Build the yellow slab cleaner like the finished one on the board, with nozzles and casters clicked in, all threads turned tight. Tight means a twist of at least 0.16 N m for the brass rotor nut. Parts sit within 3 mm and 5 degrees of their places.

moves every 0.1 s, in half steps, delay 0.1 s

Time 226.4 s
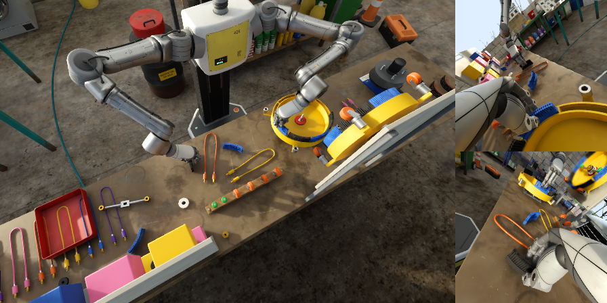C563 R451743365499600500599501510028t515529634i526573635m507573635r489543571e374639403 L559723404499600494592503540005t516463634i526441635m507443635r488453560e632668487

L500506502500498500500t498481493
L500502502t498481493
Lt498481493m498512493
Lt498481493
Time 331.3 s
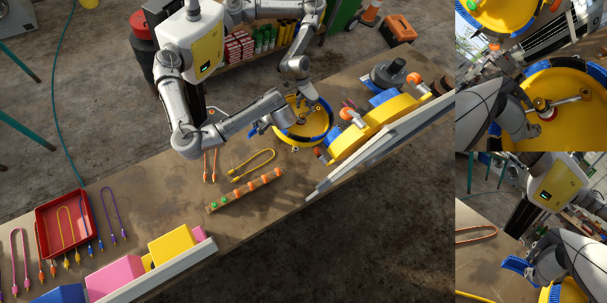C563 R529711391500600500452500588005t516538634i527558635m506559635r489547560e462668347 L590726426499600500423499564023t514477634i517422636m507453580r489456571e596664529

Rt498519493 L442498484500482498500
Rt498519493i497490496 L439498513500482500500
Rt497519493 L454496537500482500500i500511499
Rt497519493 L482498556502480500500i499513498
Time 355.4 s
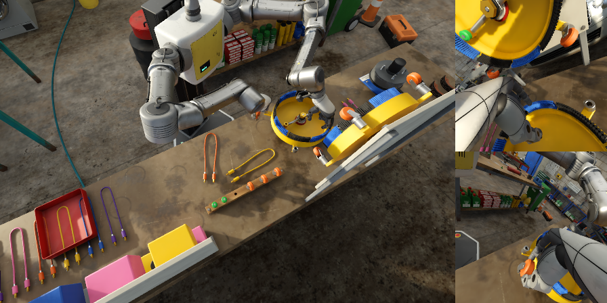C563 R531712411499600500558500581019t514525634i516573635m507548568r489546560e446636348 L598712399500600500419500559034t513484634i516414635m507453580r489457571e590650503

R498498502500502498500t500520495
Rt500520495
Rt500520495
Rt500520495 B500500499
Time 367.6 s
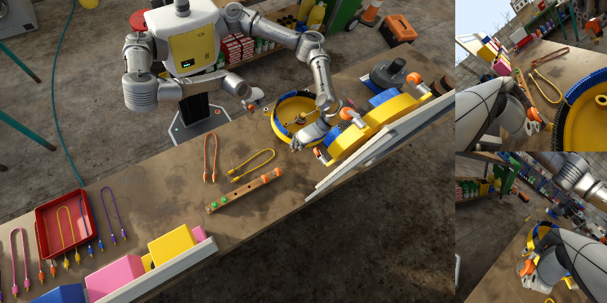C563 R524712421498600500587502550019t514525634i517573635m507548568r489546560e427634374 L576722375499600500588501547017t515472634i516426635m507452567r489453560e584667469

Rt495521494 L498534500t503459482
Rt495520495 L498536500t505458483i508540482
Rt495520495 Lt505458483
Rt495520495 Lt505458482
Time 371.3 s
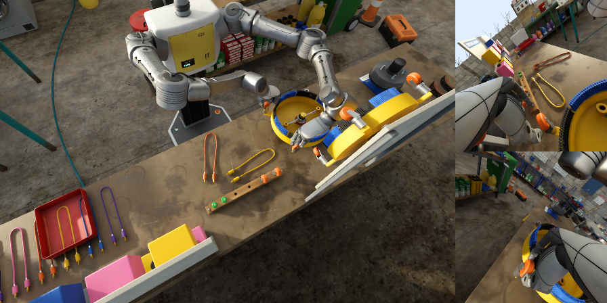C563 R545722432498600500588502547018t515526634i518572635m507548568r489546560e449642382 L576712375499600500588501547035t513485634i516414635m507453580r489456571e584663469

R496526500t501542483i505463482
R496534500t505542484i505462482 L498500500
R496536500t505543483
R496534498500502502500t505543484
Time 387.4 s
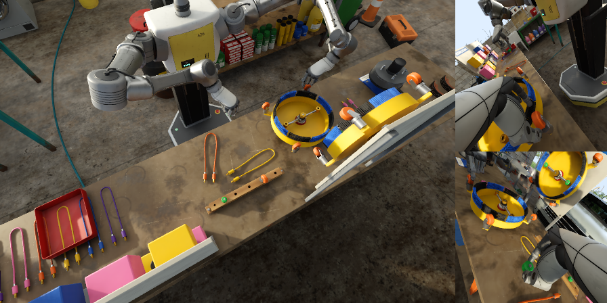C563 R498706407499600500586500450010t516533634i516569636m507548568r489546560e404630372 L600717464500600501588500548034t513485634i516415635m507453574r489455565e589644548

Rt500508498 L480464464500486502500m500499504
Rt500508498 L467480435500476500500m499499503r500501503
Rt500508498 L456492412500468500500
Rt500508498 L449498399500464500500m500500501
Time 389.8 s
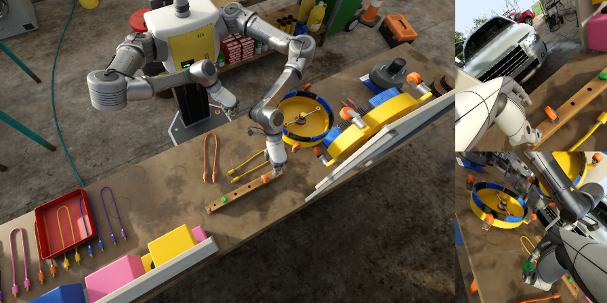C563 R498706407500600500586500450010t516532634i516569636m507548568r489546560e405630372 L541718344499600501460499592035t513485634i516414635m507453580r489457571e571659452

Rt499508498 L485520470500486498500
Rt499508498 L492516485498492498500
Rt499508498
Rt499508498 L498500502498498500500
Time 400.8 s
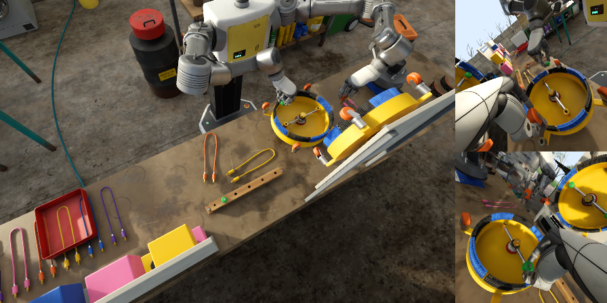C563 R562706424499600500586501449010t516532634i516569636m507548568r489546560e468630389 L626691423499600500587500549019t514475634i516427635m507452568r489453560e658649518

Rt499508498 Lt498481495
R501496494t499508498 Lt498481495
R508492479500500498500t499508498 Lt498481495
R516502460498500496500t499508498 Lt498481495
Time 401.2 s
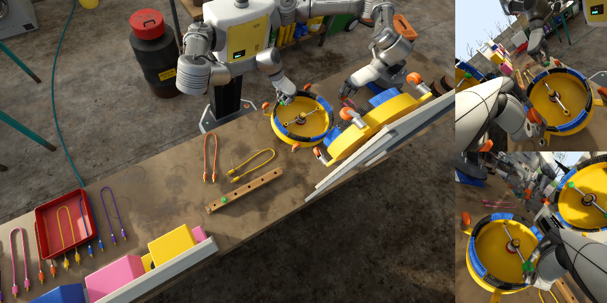C563 R562706423499600500586500449010t516532634i516569636m507548568r489546560e468630389 L625691423499600500587500549019t514475634i516427635m507452568r489453560e658649518

R522520443498500496500t499508498 Lt498481495
R522532441497500494500t499510497i502490497 Lt498481495
R517536452t499510497 Lt498481495
R511534471500500496500t499512497i502488497e501532490 Lt498481495
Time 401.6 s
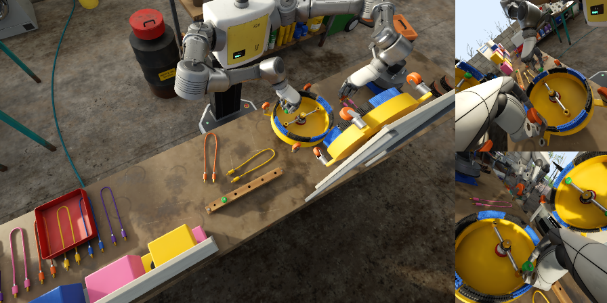C563 R566709413502600499586498449010t516533634i516569636m507548568r489546560e466636387 L625691423499600500587500549019t514475634i516427635m507452568r489453560e658649518

R505530487500500496500t499514496i502486496 Lt498481495
R500518498t499508498i501491498 Lt498481495
R498508500t499508498 Lt498481495
Rt499508498 Lt497481495
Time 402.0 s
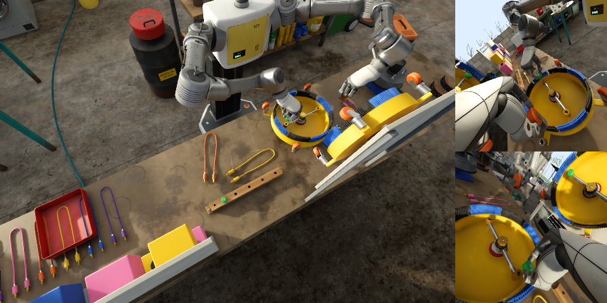C563 R568716408504600498586496449009t516533633i517569636m507548568r489546560e466641385 L625691423500600500587500549019t514475634i516427635m507452568r489453560e658649518

Rt499508498 Lt497481495
Rt499508498 Lt497481495
R496504500500502496500t499514495i502485495m500500501r500500501 Lt497481495
R496514498499502494500t500519493i503480493 Lt497481495
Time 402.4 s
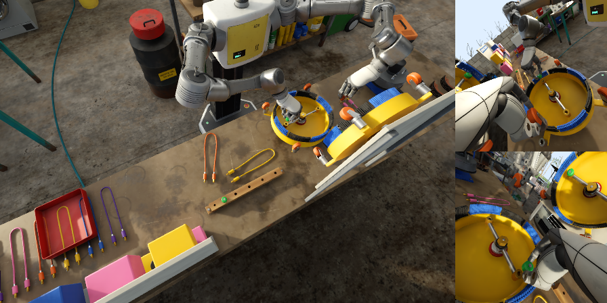C563 R568716408504600498586495449010t516533634i517569636m507548568r489546560e466642385 L625691423499600500587500549019t514475634i516427635m507452568r489453560e658649518

R496522498499500494500t500520493 Lt497481495
R496524500t500520493i503480493m500501500r500500499 Lt497481495
R496520502t500520494 Lt497481495
R498514502t500520493 Lt497481495
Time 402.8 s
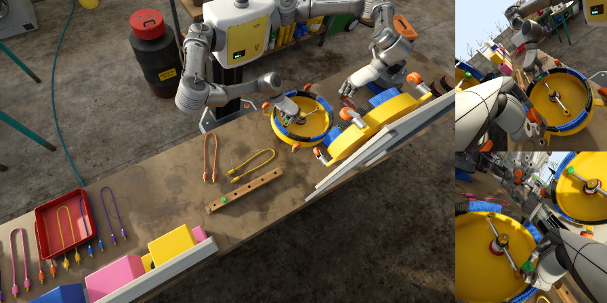C563 R568721408507600498586492449009t516533633i516568636m507549568r489546561e465647384 L625691422499600500587500549019t514475634i516427635m507452568r489453560e658649518

R498512500t500520493 Lt497481495
R498510500t500520493 Lt497481495
R496512502t500520493 Lt497481495
R496514502t500520493 Lt497481495
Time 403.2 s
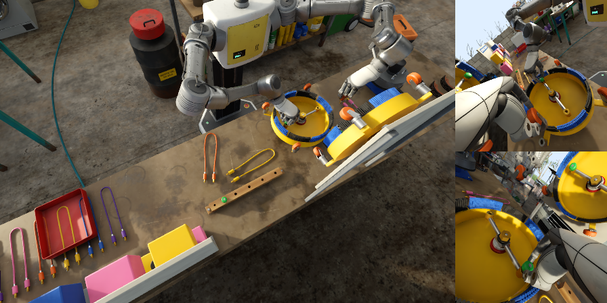C563 R568724408507600498586492449009t516533633i516568636m507549568r489546560e465650383 L625691423499600500587500549019t514475634i516427635m507452568r489453560e658649518

R496516502t500520493 Lt497481495
R496518502t500524492i504475491 Lt497481495
R498516502t501528489i505471488 Lt497481495
Rt502532487i506467486 Lt497481495
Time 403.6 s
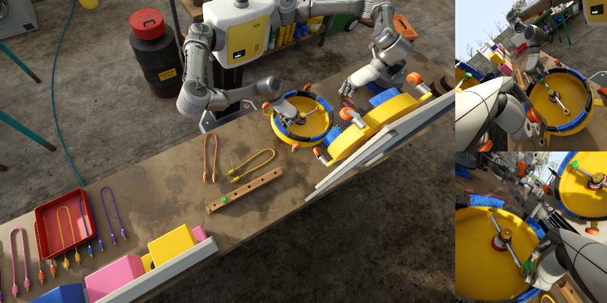C563 R568726408508600497586492449008t516534633i516568636m507549568r489546560e466653383 L625691423500600500587500549019t514475634i516427635m507452568r489453560e658649518

Rt503535484i507463482 Lt497481495
R498510502500500500500t504538481i505460479m500500499 Lt497481495
Rt504540480i507458478 Lt497481495
Rt504540480 Lt496481495
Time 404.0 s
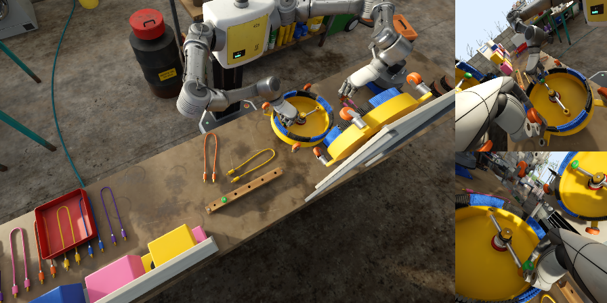C563 R568726408508600497586492449008t516535633i517568636m507549568r489546560e466653383 L625691423500600500587500549019t514475634i516427635m507452568r489453560e658649518

R498512502t504539480 Lt496481495
R498518502t504539480e506508499 Lt496481495
R498522500t504539480i509457477 Lt496481495
R498524502t505538482 Lt496481495
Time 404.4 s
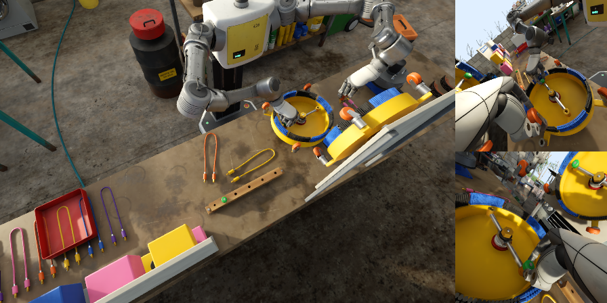C563 R568727408508600497586491449007t516536632i516569636m507549567r489546560e466654383 L625691423500600500587500549019t514475634i516427635m507452568r489453560e658649518

R498526502t504538482 Lt496481495
Rt504537482 Lt496481495
Rt504537482 Lt496481495
Rt504538482 Lt496481495
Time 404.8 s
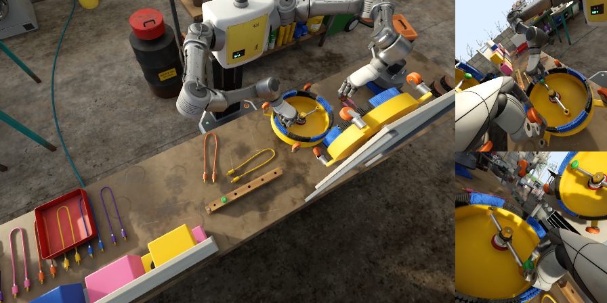C563 R568727408509600496586491449007t516536632i516569635m507549567r489546560e466654383 L625691423500600500587500549019t514475634i516427635m507452568r489453560e658649518

Rt504536484i508459479 Lt496481495
R498516502t502518494i504478493 L503498492t496481495
R498504502t500500499i500499500 L510498481t496481495
R498500502t500500499i500501500 L516510466498500500500t496481495
Rt500500499 L519530454t496481495
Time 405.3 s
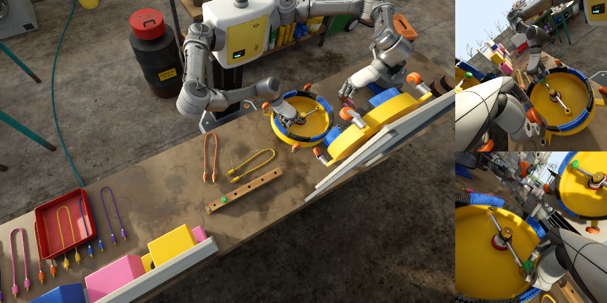C563 R568727408508600497585491449009t516534633i517569636m507549567r489546560e466654383 L626691421499600500587500549019t514475634i516427635m507452568r489453560e658649516

R498496502t500501500i500500499 L519550452498500500500t496481495
R498492502t500499501i500501500 L515562456t496481495
R498482502t499495501i500505500m500500501r500499501 L513564468496502498500t496481495e495530468
R498472502t498490501i500508500m500499506r500498505 L508556481t496481495
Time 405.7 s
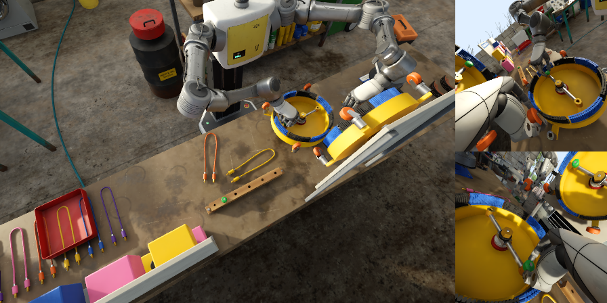C563 R568727408508600497586492449011t516533632i516572635m507549567r489546560e466653383 L631701410499600499587501549019t514475634i516427635m507452568r489453560e657656507

R496460504t499492501i500506500m500498508r500498508 L503544490t496481495
R496452502m500498508r500499508 L500532496t496481495
R487454487500502500500i500499500m500500506r500499506 L498518500t495481495
R470466465500504502500i500499500m500500505e458466507 L498506500t495481495
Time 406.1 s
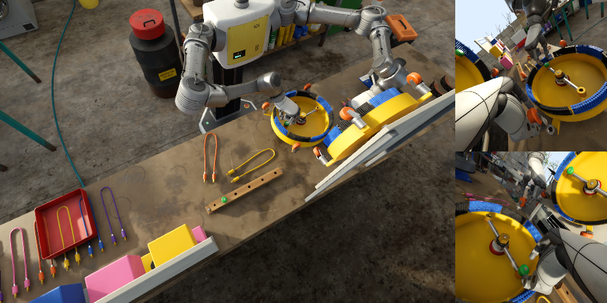C563 R568719408508600497586492449023t514524634i516579636m507547575r489544568e465647384 L632711407499600498588502548019t514475634i516427635m507452568r489453560e656660504

R449482439500506502500e434476507 Lt495481495
R433494419500506502500r500500501e415488509 Lt495481495
R423504408502506502500e405496512 Lt495481495
R421506406502508502500e415498517 Lt495481495
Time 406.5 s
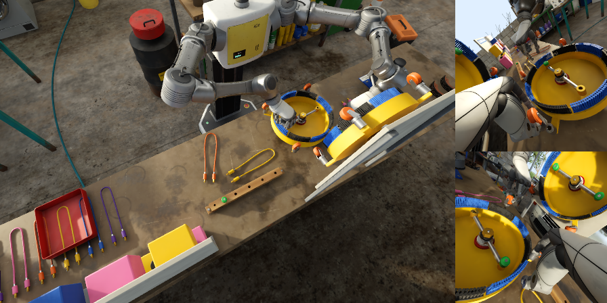C563 R559715396506600497584493446023t514523634i516578636m507547580r489543571e451642386 L632712407499600498588502548019t514475634i516427635m507452568r489453560e656661504

R423506404500508502500e422498519 Lt495481495
R423508406500508502500e430500520 Lt495481495
R423508406500508502500e440498521 Lt495481495
R423508406500508502500 Lt495481495
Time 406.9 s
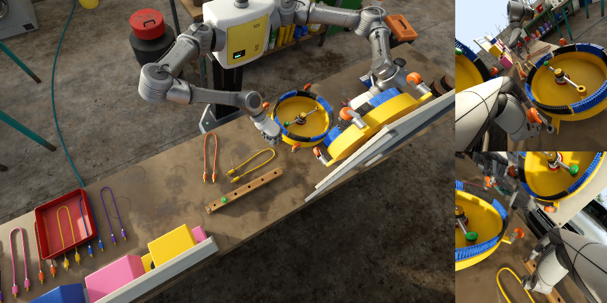C563 R542716376505600498581495441023t514523634i516578636m507547580r489543571e433641390 L632712407499600498588502548019t514475634i516427635m507452568r489453560e656660504

R425506406500508502500 L498498502t495481495
R425508408500508504500 Lt495481495
R425508408498508504500 Lt495481495
R425510408498508502500e483494510 Lt495481494i504519494
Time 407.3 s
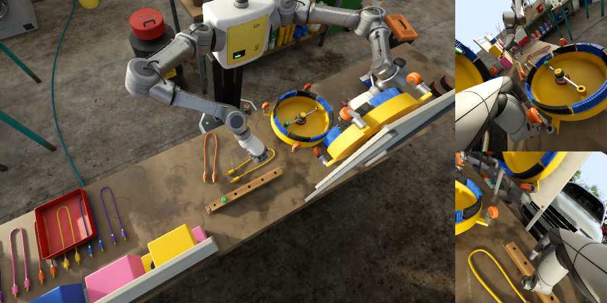C563 R526719355503600499577497437023t514523634i516578636m507547580r489543571e422640395 L632712407499600498588502548019t514475634i516427635m507452568r489453560e656661504

R423512408500508502500 Lt495481494
R423512406500508502500 Lt494481495
R428514411500508502500 Lt495481495i502518495
R435516419498508502500 Lt495481495
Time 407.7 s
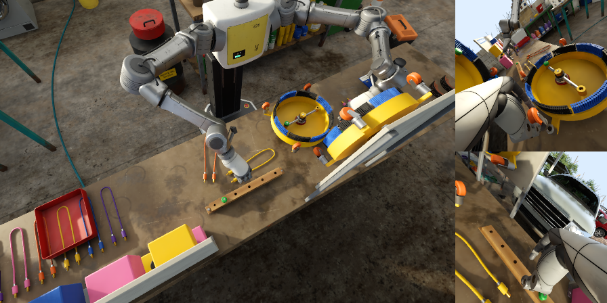C563 R509721335502600500574498433023t514523634i516578636m507547580r489543571e419639397 L632712407499600498588502548019t514475633i518428635m507452568r489453560e656660504

R442520430498506504500 Lt495481495
R453522443500506502500e523510485 Lt495481495
R467520459 Lt495481495
R481520478498502502500 Lt495481495
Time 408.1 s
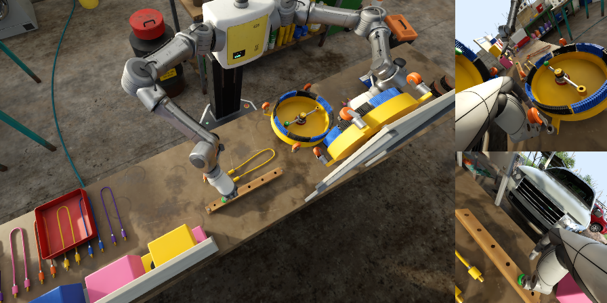C563 R496726319501600500571500429023t514523634i516578636m507547580r489543571e420641396 L632712407499600498588502548019t514475633i518428635m507452568r489453560e656661504

R491514491498502502500 Lt496481495
R496506498 Lt496481495
Lt496481495
Lt496481495
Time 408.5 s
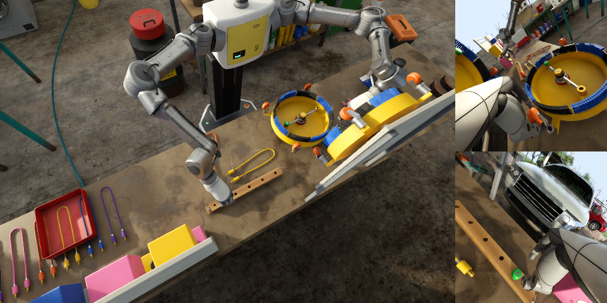C563 R493730316500600500570500428023t514523634i516578636m507547580r489543571e421643394 L632712407499600498588502548019t514475633i518428635m507452568r489453560e656660504

Lt496481495
Lt496481495
Lt496481495
R503496506 L500498502t497481495
Lt497481495
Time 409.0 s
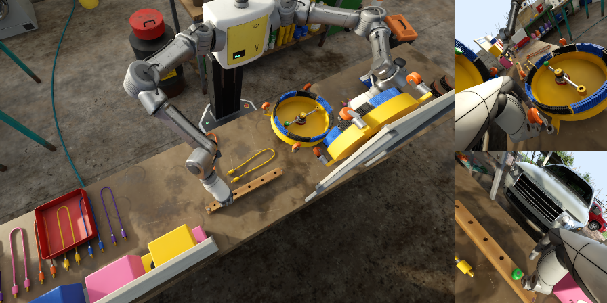C563 R494730316500600500570500428023t514523634i516578636m507547580r489543571e421643394 L632712407499600498588502548019t514475633i518428635m507452568r489453560e656661504

Lt497481495
L500498504t497481495
Lt497481495i501518495
R500500502 L500502502t498475493i502523492
R500510504 L500512502498498502500t501462486i504535484
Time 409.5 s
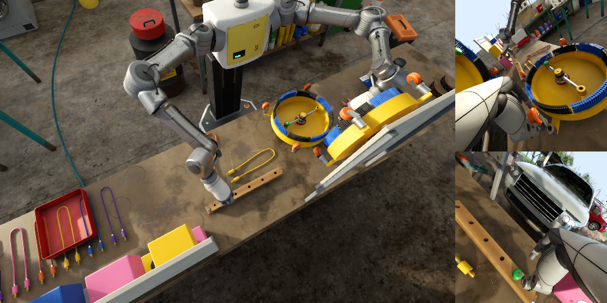C563 R494729316500600500570500428023t514523634i516578636m507547580r489543571e421643394 L632712407499600498588502548019t514475633i518428635m507452568r489453560e656661504

R500522504 L502522504498496502500t501460485i505538483
R500536504 L502520504498496502500t502459484i505538482
R500546504 L500512502t502459483i505538482
R500546504 L498508502t502459483
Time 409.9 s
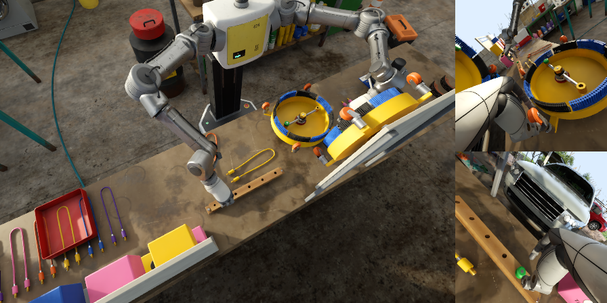C563 R494735316500600500570500428023t514523634i516578636m507547580r489543571e422645393 L633717407498600497587503550018t515474634i517428635m507452568r489453560e657663505

R498536504 L498508502t502459483
R498524504500500500500 L500506504t502460484
R500512502 L500508504t502460484
R500504502 L498510502t502460483
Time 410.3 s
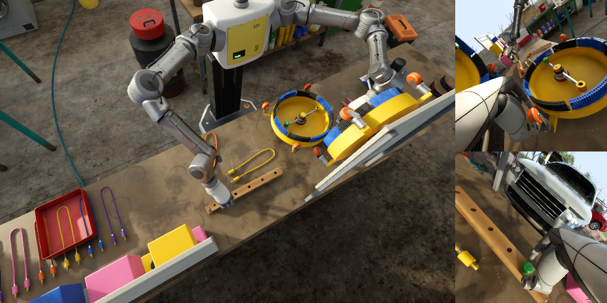C563 R494743316500600500570500428023t514523634i516578636m507547580r489543571e423650392 L633718407498600497587503550018t515474634i518428635m507452568r489453560e657664505

R500500504 L498514502t502459483
L498516502t502459483
L498518502t502460484
L500518502t502460484
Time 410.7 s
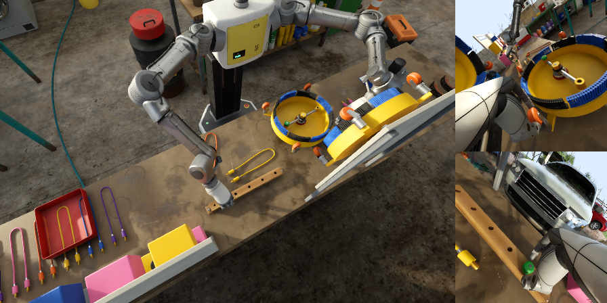C563 R494743316500600500570500428023t514523634i516578636m507547580r489543571e423650392 L632722407498600497587503550018t515474634i518428635m507452568r489453560e657666505

L500524502t502460484
L500532502t502460484
L500538502t505460484
L502538502t505460484
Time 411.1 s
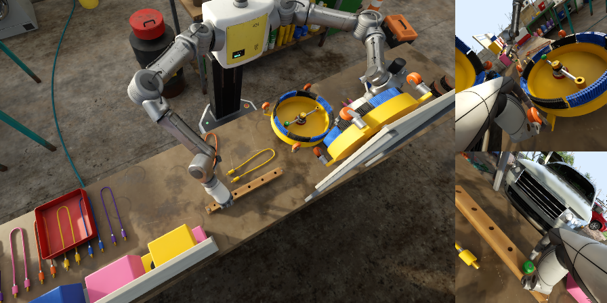C563 R494743317500600500570500428023t514523634i516578636m507547580r489543571e423650392 L632722407499600496587503550018t515474633i518428635m507452568r489453560e657666505

Lt505459484
Lt505459484
Lt505459484
Lt505459484
Lt505459484
R504500498 Lt505459484
R504500496 Lt505459484
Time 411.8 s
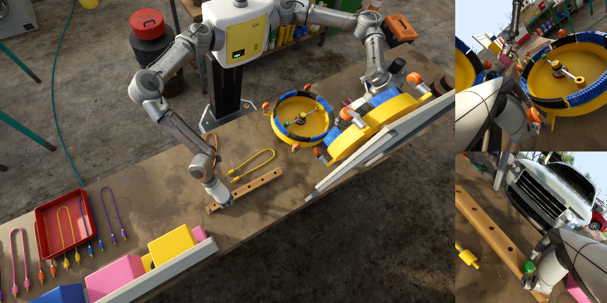C563 R494743317500600500570500428023t514523634i516578636m507547580r489543571e424651391 L632723407499600496587503550018t515474633i518428635m507452568r489453560e657667505

R504500498e510494497 Lt505459484
Lt505459484
Lt505459484
Lt505459484
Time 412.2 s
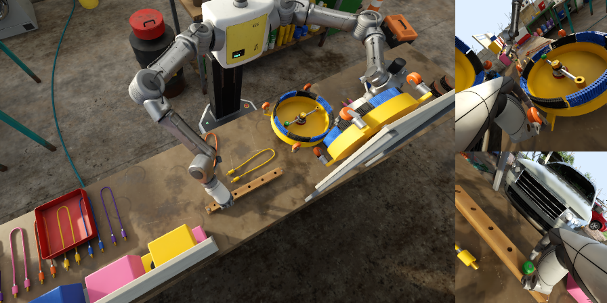C563 R494743316500600500570500428023t514523634i516578636m507547580r489543571e425650391 L632723407499600496587503550018t515474633i518428635m507452568r489453560e657667505

L500526502t502478494i502521493
L500508502t500499500i500501500e500498496
L502500502t500501500i500499500
hold
L500498504i500499500
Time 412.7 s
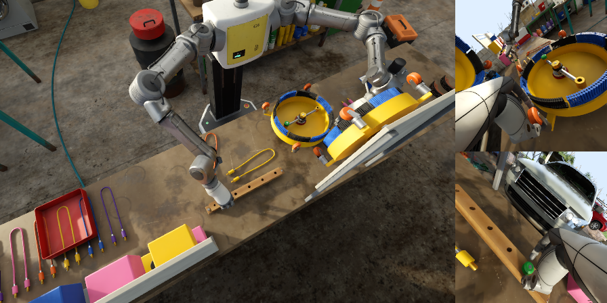C563 R494744316500600500570500428023t514523634i516578636m507547580r489543571e425650391 L633723406498600497587503550022t514477633i518426635m507452568r489453560e657666505

L498490504t500501500
L498484504t499504500i500496500m500500501
L498474504t499507500i500491500m500501506r500502505
L498464502t499507500i499490500r500503507
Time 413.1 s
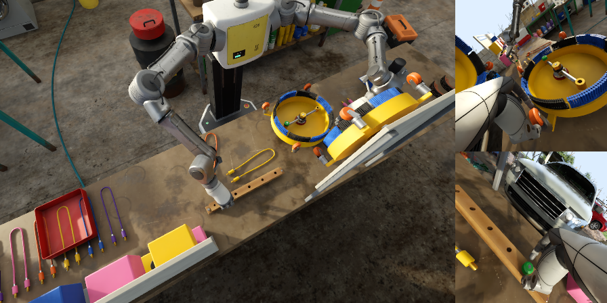C563 R494743316500600500570500428023t514523634i516578636m507547580r489543571e424649391 L633720407498600497587503550025t514479633i518423635m507452569r489453561e657665505

L500452502m500500507r500503507
L501444510i499497500m499500506r500501506
L502438522m499500505e501468508
L507436544m500500503
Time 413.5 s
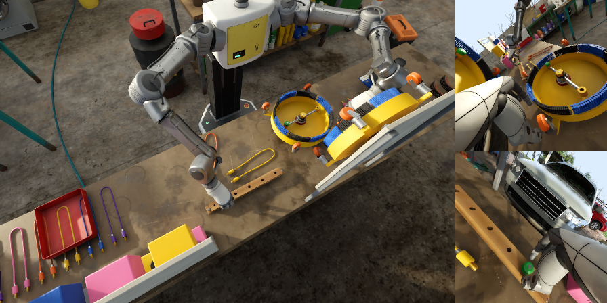C563 R494743316500600500570500428023t514523634i516578636m507547580r489543571e424649391 L633710408498600497587503550035t513485633i517414635m507453578r489457570e657661506

L512436571m500500502r500500501
L516442593
L517452603
L517464599
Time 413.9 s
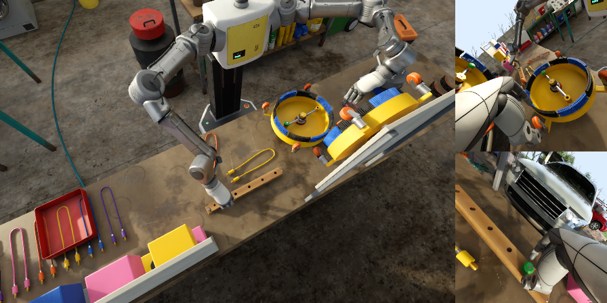C563 R494743316500600500570500428023t514523634i516578636m507547580r489543571e424649391 L635697423498600496587503550035t513485633i517414635m507453580r489457571e659654519

L516476587e498474575
L511490567e496480557
L507504547e498496536
L505512528
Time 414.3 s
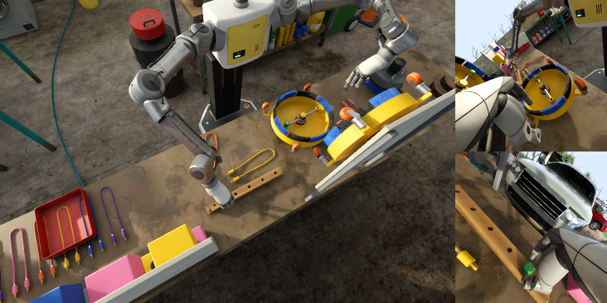C563 R494743316500600500570500428023t514523634i516578636m507547580r489543571e424649391 L639693440498600496587504550035t513485633i517414635m506453580r489457571e659648537

L501508512
hold
hold
hold
R500498502t501503500i500496500
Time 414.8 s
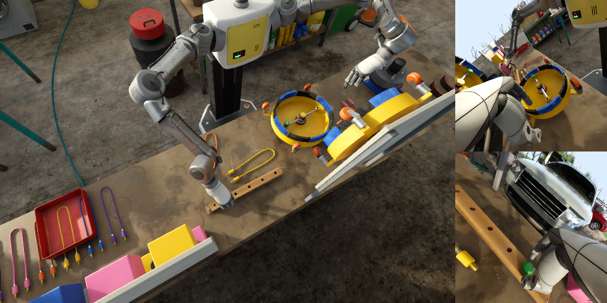C563 R494743316500600500570500428023t514523634i516578636m507547580r489543571e424650391 L639695442498600497587504550035t513485633i517414635m506453580r489457571e659648540

Rt501504500i500495500
Ri500495500
Rt501503501i500495500
Rt501503501i500495500
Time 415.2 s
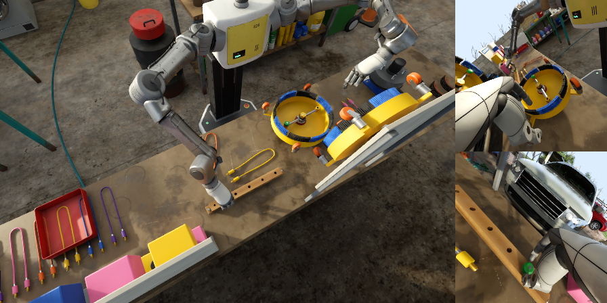C563 R494743316500600500570500428017t515527634i517573636m507547580r489543571e425650391 L639695442498600497587504550035t513485633i517414635m506453580r489457571e659648540

Rt501504500i500494500
Rt501506500i500494500
Rt500501500i500494500
Rt500504499i500496499
